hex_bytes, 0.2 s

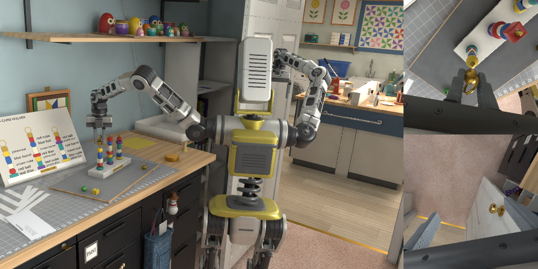R 408 325 1891, 0 100 0, -100 0 1, 110. L -429 541 1596, 0 100 0, 98 0 21, 21. Base. Camera 719, 2 29 96, 100 -7 0

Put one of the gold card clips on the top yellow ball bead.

8008008008008008000008308068097FF800676FFF800800800
